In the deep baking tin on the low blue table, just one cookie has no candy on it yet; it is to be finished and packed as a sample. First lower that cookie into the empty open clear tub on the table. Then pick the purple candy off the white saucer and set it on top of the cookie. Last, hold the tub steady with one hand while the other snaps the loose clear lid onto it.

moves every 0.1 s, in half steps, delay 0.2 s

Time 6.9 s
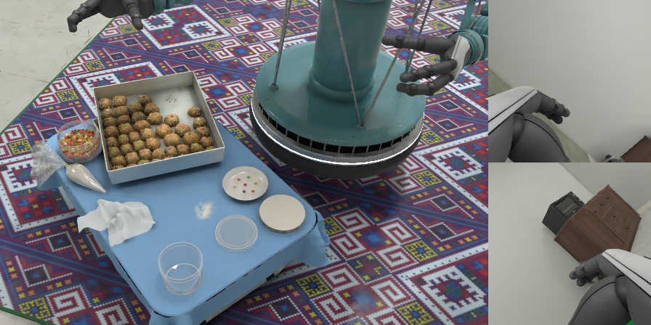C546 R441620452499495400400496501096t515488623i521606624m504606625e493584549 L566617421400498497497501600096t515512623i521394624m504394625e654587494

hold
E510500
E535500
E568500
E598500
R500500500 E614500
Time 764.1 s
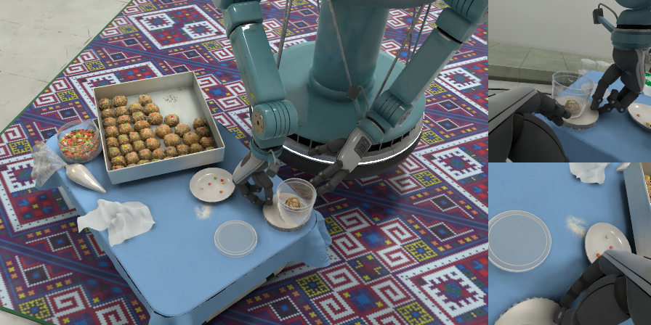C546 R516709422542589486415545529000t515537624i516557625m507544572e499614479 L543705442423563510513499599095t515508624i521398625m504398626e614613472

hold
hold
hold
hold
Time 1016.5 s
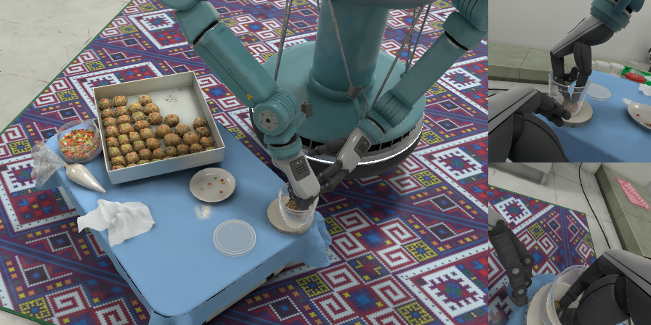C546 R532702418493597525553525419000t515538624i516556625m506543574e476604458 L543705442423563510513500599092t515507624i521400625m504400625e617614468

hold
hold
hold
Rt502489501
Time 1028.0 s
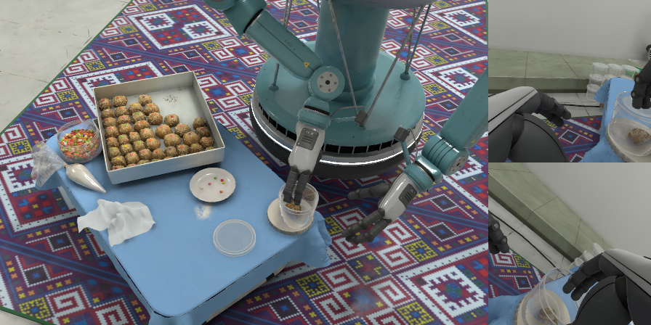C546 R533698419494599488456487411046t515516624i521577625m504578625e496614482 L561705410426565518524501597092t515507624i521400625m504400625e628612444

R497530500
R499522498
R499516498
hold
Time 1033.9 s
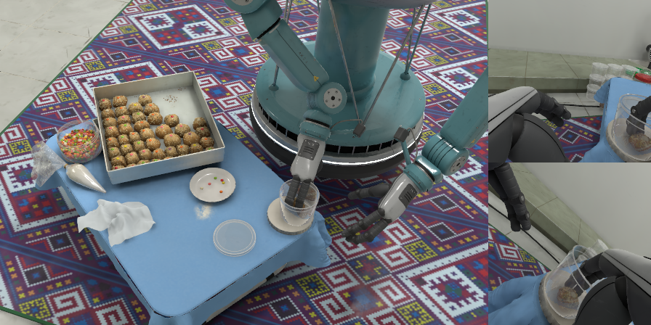C546 R536708423493598484457483412061t515509624i521585625m504585625e506613478 L561705410426565518524501597092t515507624i521400625m504400625e628612444

R505500504
R507500502
R507500502
R507500502
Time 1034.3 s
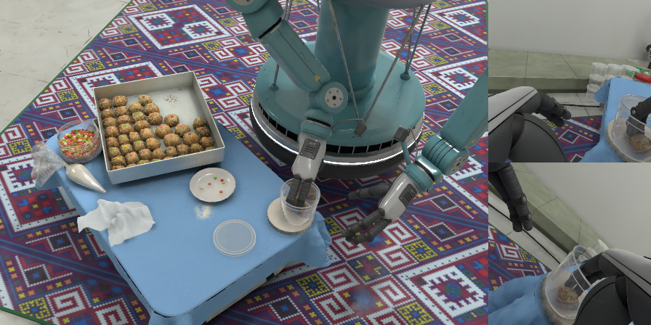C546 R537708423493598484457482412061t515509624i521585625m504585625e507613478 L561705410426565518524501597092t515507624i521400625m504400625e628612444

R507500502
R508500501
R507500502
R505500504
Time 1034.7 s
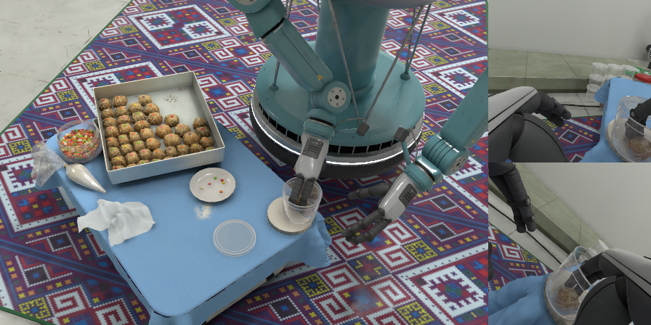C546 R538708424493598484457482412061t515509624i521585625m504585625e508613478 L561705410426565518524501597092t515507624i521400625m504400625e628612444

R504500505
R505500504
R505500504
R504500505
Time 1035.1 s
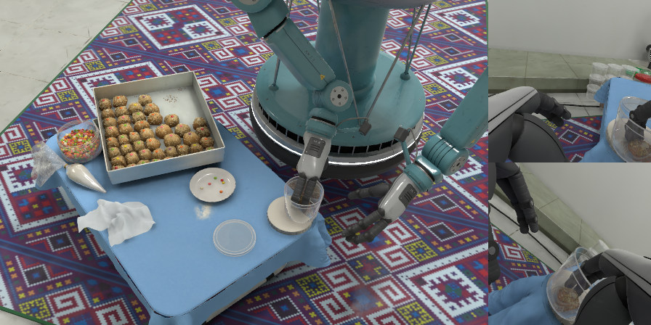C546 R539708425493598484457482412061t515509624i521585625m504585625e509613478 L561705410426565518524501597092t515507624i521400625m504400625e628612444

hold
R501500502
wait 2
R500500497500500503500t500503500i500498500m500499500
R499500496498500504500t500506500i500494500m500495500
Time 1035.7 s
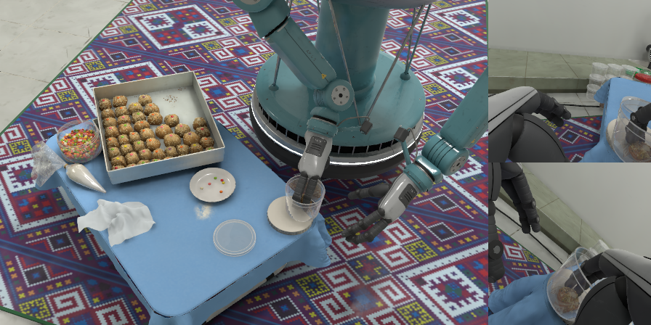C546 R540708425493598484457482412061t515509624i521585625m504585625e509613479 L561705410426565518524501597092t515507624i521400625m504400625e628612444

R498500494495500504500t500506500
R496500495t500505500i500495500m500495500
R498500494496500501500i500498500m500499500
R498500494496500501500t501513499i500492500m500496500
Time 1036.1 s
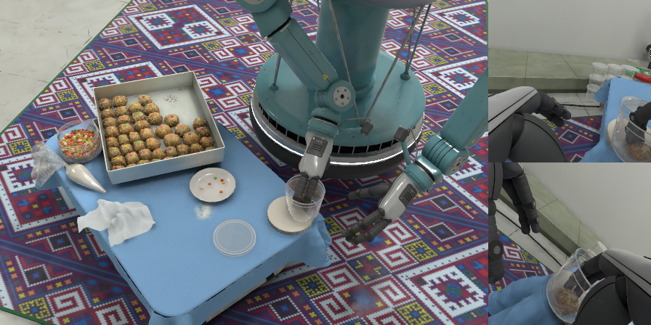C546 R540708424491598482457480412051t515514624i521579625m504580625e512612478 L561705410426565518524501597092t515507624i521400625m504400625e628612444

R500500497497500502500t500501500i500499500m500499500
R500502500t500510499i500493500m500495500
Rt499495500i500503500m500500501
hold
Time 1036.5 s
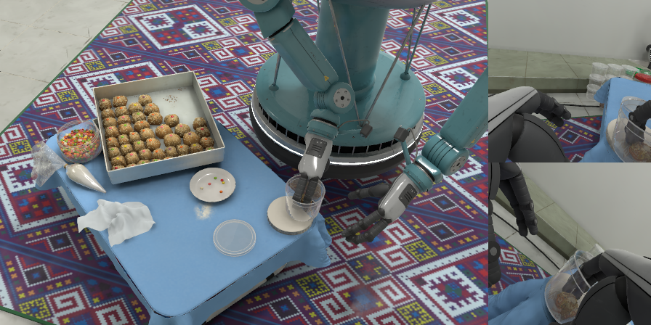C546 R539708423490597480457477413041t516520624i521575625m504578625e514612477 L561705410426565518524501597092t515507624i521400625m504400625e628612444

Rm500501500
hold
Rt500503500i500497500m500496499
R499498498t500509500i500492500m500491500
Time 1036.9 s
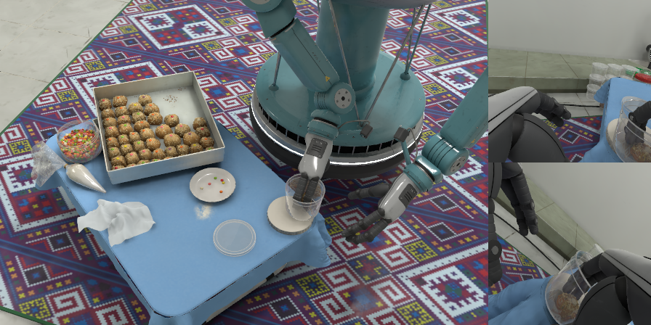C546 R539708423489597480457477413045t515517624i521577625m504577625e514612477 L561705410426565518524501597092t515507624i521400625m504400625e628612444

R497498500500500497500t500512500i500489500m500488500
R497500500t500501500i501500500m500501500
R499502498t501503499i500501500m500501499
R499502498
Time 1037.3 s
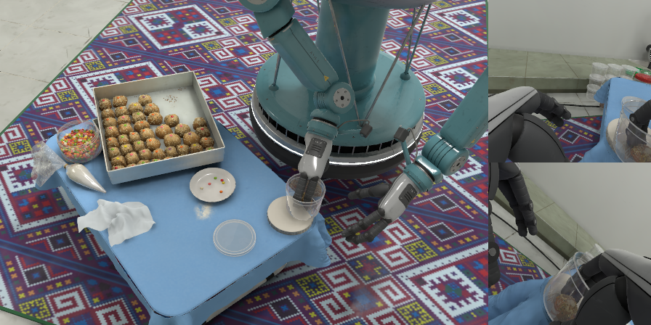C546 R539708423491597480457478412033t515522625i521570625m504571626e512612478 L561705410426565518524501597092t515507624i521400625m504400625e628612444

R499500498t500505499i500497499m500497499
R499500498t500503500i500497500m500496500
R499500498
R500500497
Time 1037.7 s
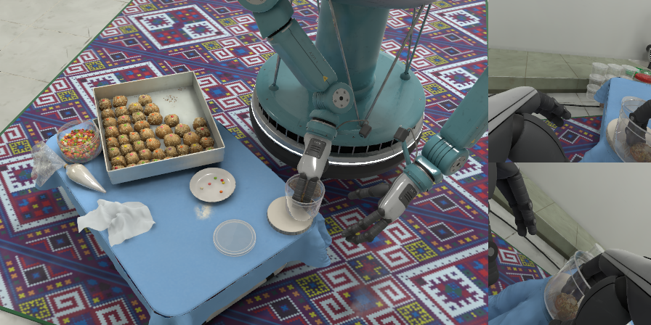C546 R539708423490598480457478412033t515523624i521571625m504572625e512612477 L561705410426565518524501597092t515507624i521400625m504400625e628612444

R499500498t500505500
R499500498t500505499
Rt500506499
Ri500498499m500497499
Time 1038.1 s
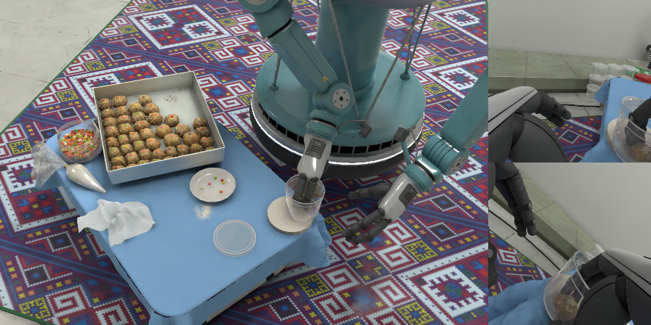C546 R539708423490597480457478412033t515523624i521570625m504571625e512612477 L561705410426565518524501597092t515507624i521400625m504400625e628612444

hold
Rt499505499
hold
hold
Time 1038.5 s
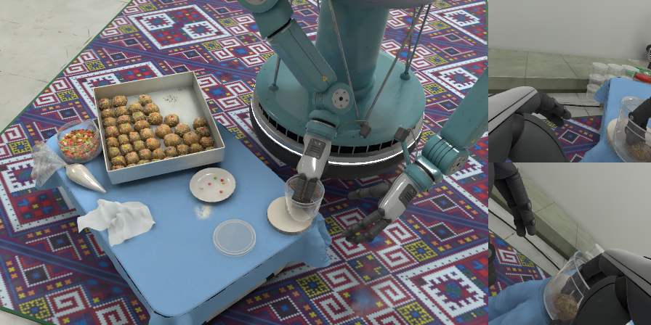C546 R539708423490597480457478412032t515523624i521570625m504571625e512612477 L561705410426565518524501597092t515507624i521400625m504400625e628612444

hold
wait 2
R499498498
R499496498
R500494500t500505499
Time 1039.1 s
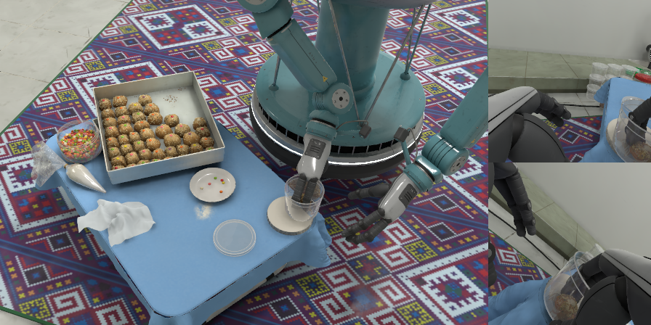C546 R539708423491597480457478412032t515523624i521570625m504571625e512612477 L561705410426565518524501597092t515507624i521400625m504400625e628612444

R500494500m500496499
R500494500
hold
hold
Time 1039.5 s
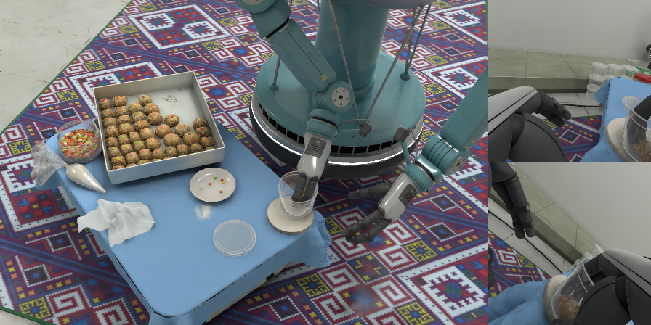C546 R538707422491598480457478412031t515524624i521569625m504571625e510613478 L561705410426565518524501597092t515507624i521400625m504400625e628612444

hold
hold
R499498498
R496498498
R493498498
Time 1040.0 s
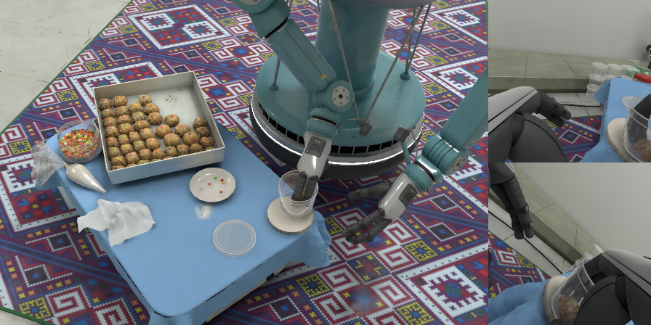C546 R539706422491598480457478412031t515524624i521569625m504571625e509613478 L561705410426565518524501597092t515507624i521400625m504400625e628612444

R493498498
R495496496
R495496496
R495498496
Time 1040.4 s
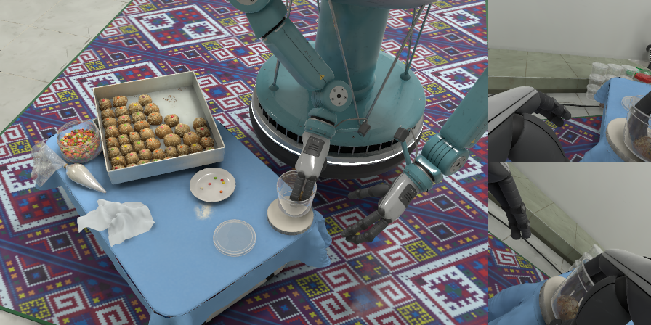C546 R537706422491598480457478412031t515524624i521569625m504571625e508613478 L561705410426565518524501597092t515507624i521400625m504400625e628612444

R495498496
R496498498
hold
hold
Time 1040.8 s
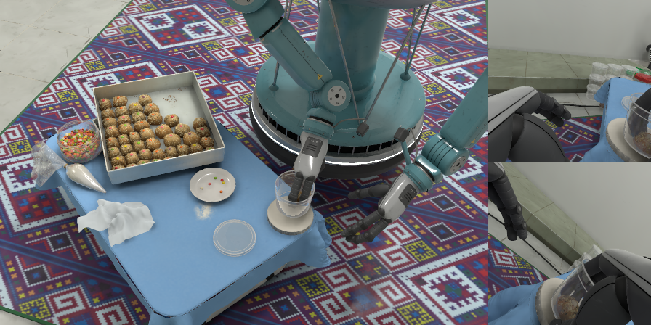C546 R536705421491598480457478412031t515524624i521569625m504571625e506613478 L561705410426565518524501597092t515507624i521400625m504400625e628612444

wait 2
R499494498
R497490500499502498500
R496490498
R496492498500504497500
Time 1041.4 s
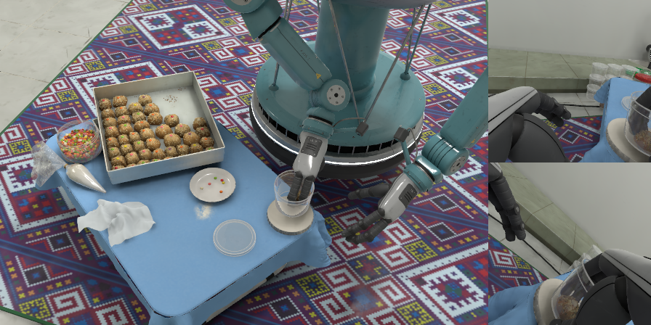C546 R536704421491597480456478413031t515524624i521569625m504571625e505613479 L561705410426565518524501597092t515507624i521400625m504400625e628612444

R494494495502506499500
R492494493502508499500
R491494491502510499500
R490494493503514498500
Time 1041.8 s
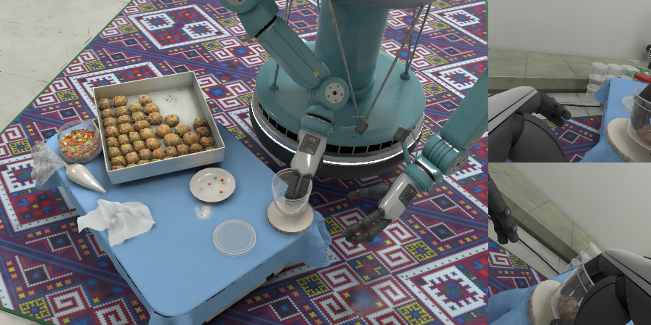C546 R535703420491598481453479414031t515524624i521569625m504571625e503614479 L561705410426565518524501597092t515507624i521400625m504400625e628612444

R489494491505516496500
R486494491506518498500
R483494487506520498500
R483494487506520495500
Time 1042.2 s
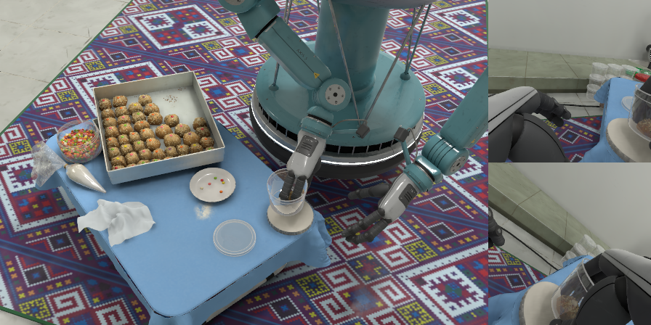C546 R532702418491598485443483420031t515524624i521569625m504571625e503613478 L561705410426565518524501597092t515507624i521400625m504400625e628612444

R482494486505522494500
R481496487505524494500e497496480
R482496486506524495500e494494472
R482494486506524495500e495494476
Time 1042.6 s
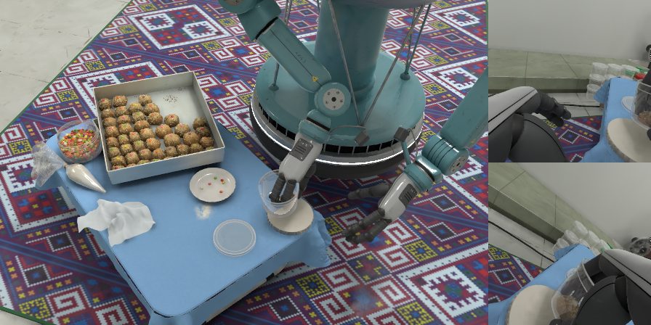C546 R528700416493599491430489430031t515524624i521569625m504571625e503613476 L561705410426565518524501597092t515507624i521400625m504400625e627612444

R482494486507524492500e495494479
R481494484506524491500e492492476
R479496485507524492500e492494479
R479496485507524492500e495496484
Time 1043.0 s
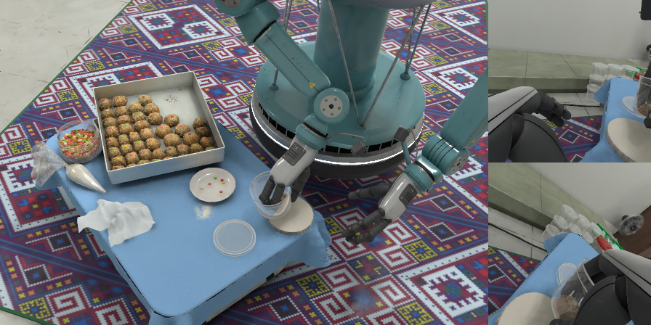C546 R525699413497600496418496443031t515524624i521569625m504571625e502612470 L561705410426565518524501597092t515507624i521400625m504400625e627612444

R479496485506526491500e497496485
R481494484505526489500e491492481
R479494485505526489500e486492478
R478496487505526489500e487492479
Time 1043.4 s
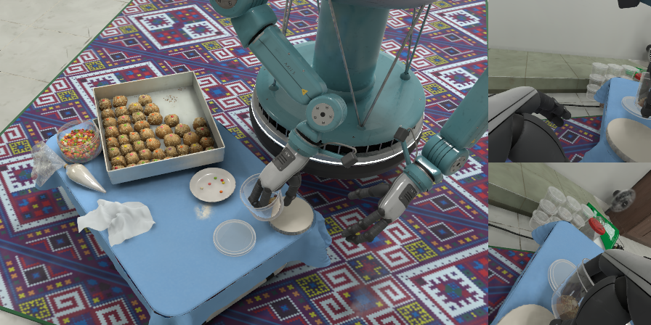C546 R521698410504600500409504459031t515524624i521569625m504571625e501611467 L561705410426565518524501597092t515507624i521400625m504400625e628612444

R477496485503526490500
R477496485503526490500
R477496485505526489500
R478496487503526488500
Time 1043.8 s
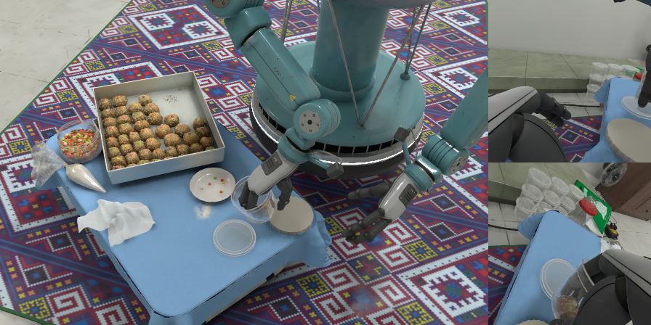C546 R516698407512599501403512477031t515524624i521569625m504571625e499609463 L561705410426565518524501597092t515507624i521400625m504400625e627612444

R476496488502526489500
R475496486499526488500
R475496486499526488500
R477496485501526487500
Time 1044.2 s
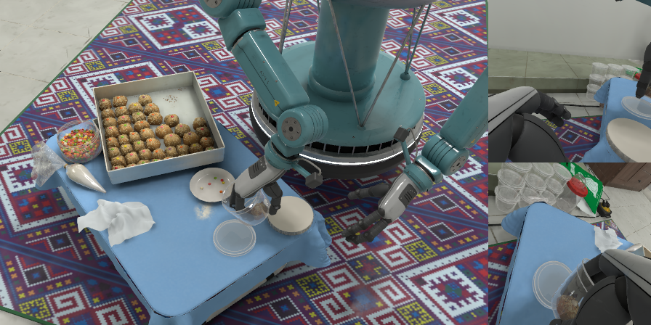C546 R512697404521598500402521496031t515524624i521569625m504571625e496608461 L560705410426565518524501597092t515507624i521400625m504400625e627612444

R475498486501526487500
R475498486498528487500
R473498487498528487500
R473498487496526488500
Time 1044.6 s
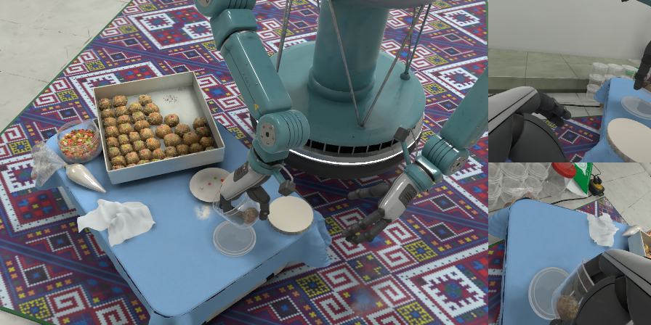C546 R507696401529595494406530515031t515524624i521569625m504571625e494608460 L561705410426565518524501597092t515507624i521400625m504400625e627612444

R473498487496526488500
R475496489496528488500
R473496487496528488500
R473498490493528488500
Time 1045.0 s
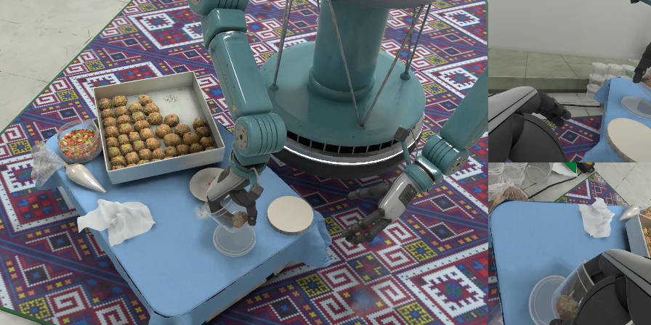C546 R501695398536592485414539532031t515524624i521569625m504571625e491607459 L561705410426565518524501597092t515507624i521400625m504400625e627612444

R473500490493528488500
R471500491493528488500e478500504
R473498490492528489500
R471498491492528489500
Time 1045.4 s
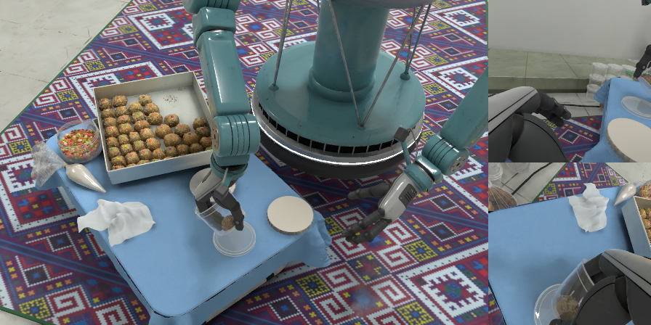C546 R496695395540588473426548547031t515524624i521569625m504571625e488607460 L560705410426565518524501597092t515507624i521400625m504400625e627612444

R474498492492528489500
R472500493490528490500
R472500493489528488500
R472500493487528489500
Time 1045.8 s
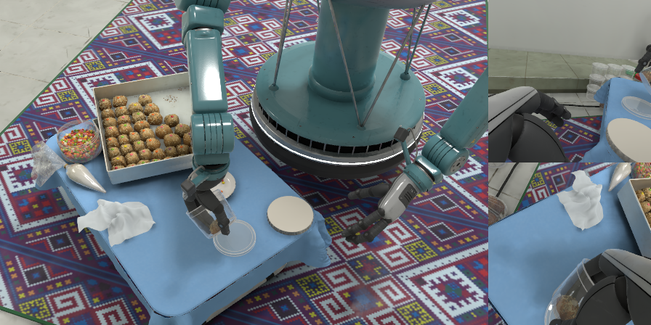C546 R490694393540582459441557557031t515524624i521569625m504571625e484608462 L561705410426565518524501597092t515507624i521400625m504400625e628612444

R472500493489528491500
R472500496489530491500
R472500496487530492500
R473500497487528492500
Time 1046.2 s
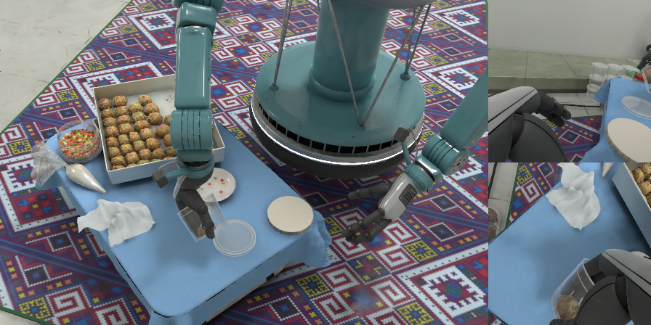C546 R484694391535575444459566563031t515524624i521569625m504571625e482609466 L561705410426565518524501597092t515507624i521400625m504400625e628612444

R475500496485528493500
R474500494486530495500
R473502497486530495500
R473502497485528496500
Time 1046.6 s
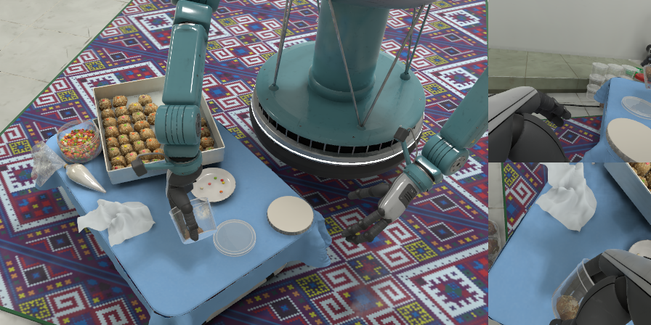C546 R478694389525567430476574563031t515524624i521569625m504571625e482610470 L561705410426565518524501597092t515507624i521400625m504400625e628612444

R474502499485528496500
R476502498485530496500
R477502499483530497500
R477502499484530499500
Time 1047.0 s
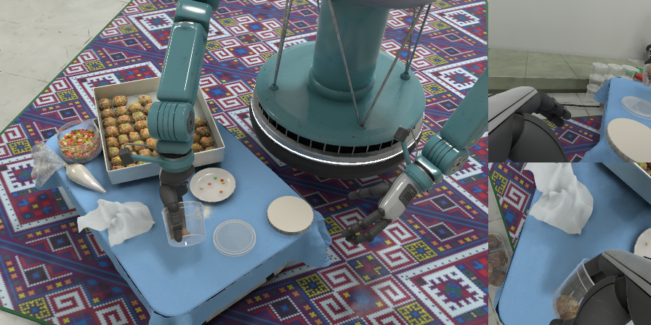C546 R472694388511558420491581558031t515524624i521569625m504571625e483611474 L561705410426565518524501597092t515507624i521400625m504400625e628612444

R477502499484530499500
R478504501484528502500
R480504500484526502500
R482504499487526502500
